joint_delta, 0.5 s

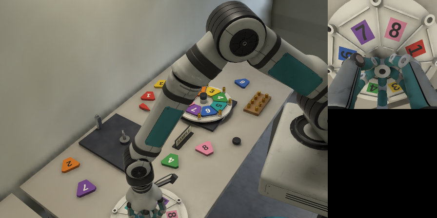R joints -38 41 107 0 31 -52, 461 311 36, 0 0 -100, 1 100 0, 22, tips 0 -20 146, 19 -6 146, 11 16 147, -11 15 146, -18 -7 146. Torso joints 708. Base. Camera 105 752 912, 40 -67 -63, -89 -46 -7

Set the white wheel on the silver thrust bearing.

R559425497497576638497t500530479i462513466m476466465r523468469l537514469
